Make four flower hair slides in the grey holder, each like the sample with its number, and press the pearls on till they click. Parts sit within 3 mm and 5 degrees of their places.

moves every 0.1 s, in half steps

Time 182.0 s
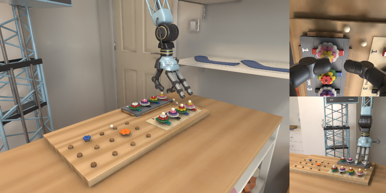C519 R528572484499600501570501429021t500476658i530624657m500521660r470624657e482401514

R500510498
R500512500
R500516500
R500520498
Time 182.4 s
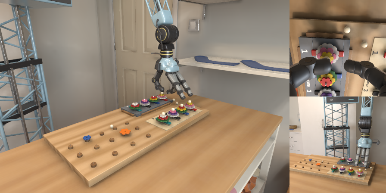C519 R528573484499600501570501429019t500478656i530624657m500521660r470625657e483402514

R500522498
R500524498
Rt500498505
hold
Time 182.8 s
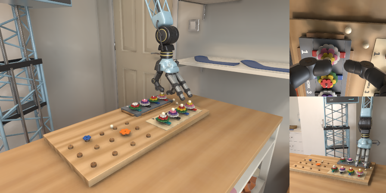C519 R528574484499600502570502429019t500479653i530624657m500521660r470625657e483403513

Rt500497507i500500499
Rt500497508
Rt500496509i500501499
R502512496t500495509
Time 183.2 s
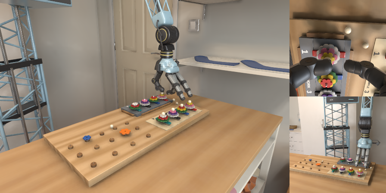C519 R528573484499600502570502429018t500479655i530625656m500521660r470625657e483403513

R502502496498498498500t500495509e498498508
R502490496498492498500t500495508
R504480498498486498500
R508482496498476498500
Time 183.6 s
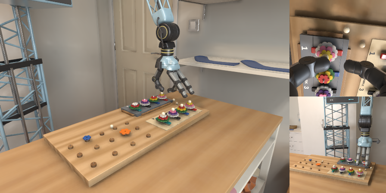C519 R529570483499600502576501435023t500474664i530625657m500521660r470625657e482400513

R512488494498466500500t500501497
R512496492498462500500t500503495
R512500494500462500500t500503495
R512500494500464500500
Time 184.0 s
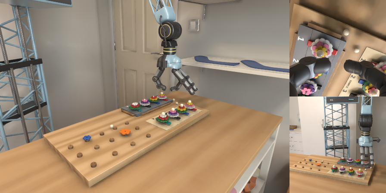C519 R532569482499600501591501459021t500477659i530625657m500521660r470625657e483399510

R512500492500464500500
R512502494500462500500t500500499
R514504495500462500500
R514504495500464500500
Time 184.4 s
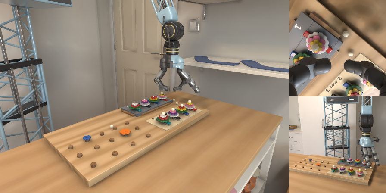C519 R535570481499600500599501486020t500477658i530625657m500521660r470625657e483400506

R512504494500464500500
R512504494500464500500
R514504493502464498500e503508482
R514506493502464500500e503510482
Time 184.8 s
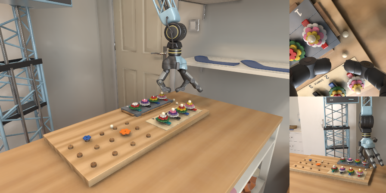C519 R537571479499600501599500514020t500477658i530625657m500521660r470625657e484401502

R512508494500462500500
R514510497500462500500
R512514494500464500500
R512518492500464498500
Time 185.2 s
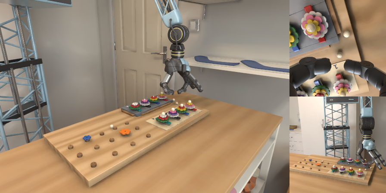C519 R540573478499600501591500541020t500477658i530625657m500521660r470625657e485405498

R510522494500464498500
R510524494500474500500
R506524498500484500500
R502516500
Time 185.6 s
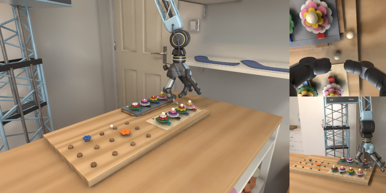C519 R542578478499600501582500557020t500477658i530625657m500521660r470625657e485410494

hold
hold
hold
hold
R500506498
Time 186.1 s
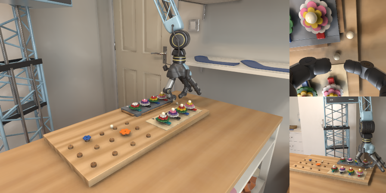C519 R542579478500600501583500556020t500477658i530625657m500521660r470625657e485410494

R500512498
R500520498
R500524500
R500522500
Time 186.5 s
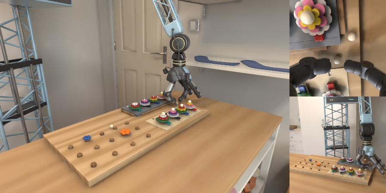C519 R542583477499600501583500556020t500477658i530625657m500521660r470625657e485414493

R500516500
R498512500
R500510500
hold
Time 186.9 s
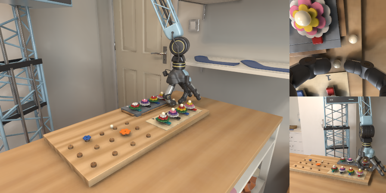C519 R542586477499600501583500556020t500477658i530625657m500521660r470625657e486417493

hold
hold
Rt500503500m500496500
Rt500505500m500495500
Rm500495500
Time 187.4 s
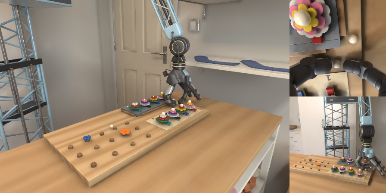C519 R542586477499600501583500556016t500479658i530625657m500518660r470625657e486417493

Rt500504500m500495500
Rt500503500m500495500
Rt500503500m500495500
Rt500500499i500499501m500498498
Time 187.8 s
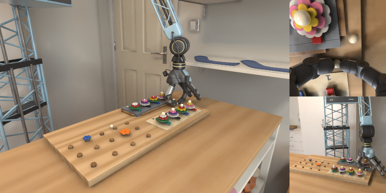C519 R542586477500600501583500556008t500482658i530625657m500513661r470625657e486417493

Rt500501498i500495505m500496497r500495504
R498496500i500493506r500493506
R500488500t500503498i500493506m500495498r500493506
R498476500500502500500t500503499i500492506r500492506
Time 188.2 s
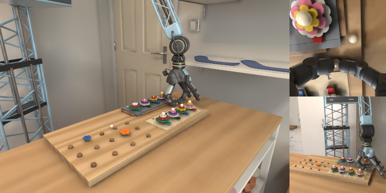C519 R542584477500600501583500556006t500482657i530619662m500511659r470619662e486416493

R492466500500508500500i500492506m500497499r500492506
R484460499500518500500t500503499i500492506r500492505
R476458499500528500500i500492505m500497499r500492505
R468464499500534502500t500503499r500492505
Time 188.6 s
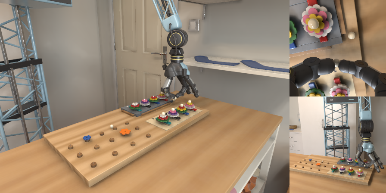C519 R539576477500600501589500545005t500483657i530609669m500511660r470609669e485407494

R466472499500536502500m500496499r500492505
R466480499500538500500t500503499i500496502r500493504e495470520
R466484499500538500500i500495503e495474518
R466486499500538502500
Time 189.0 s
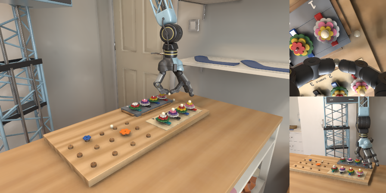C519 R532571477500600501598500518005t500483658i530604672m500511660r470601673e484399497

R466488499500538502500
R466490499500538500500
R466492499500538500500
R466496499500536502500
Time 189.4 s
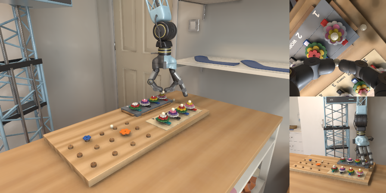C519 R524569477500600501599500489005t500483658i530601674m500511660r470600674e483395499

R466496499500536502500
R466498499500536500500
R466502499500538500500
R468506497500534502500
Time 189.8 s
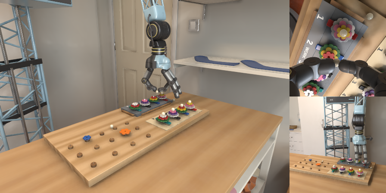C519 R517569477500600501592501462005t500483658i530601674m500511660r470600674e482392499

R476512499500526502500
R486512499500516500500
R492506500
Rt500504498i500499500m500495497
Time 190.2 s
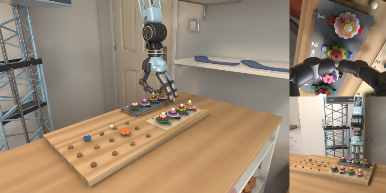C519 R513571477499600501586501450005t500483658i530601674m500511660r470600674e482393499

R500500500500500500500
hold
R500504500
R500508500
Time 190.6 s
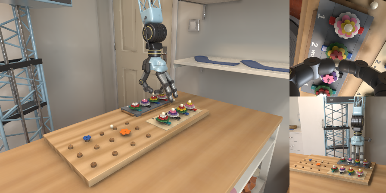C519 R513571477499600501586501450004t500483658i530600674m500511660r470600674e482393499

R500512502
R500512502
R500508500
hold
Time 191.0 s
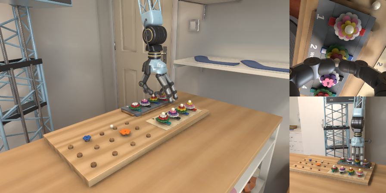C519 R513574477499600501586501450004t500483658i530600674m500511660r470600674e483395499

hold
hold
Rt500503499m500496498
Rt500501500m500499500
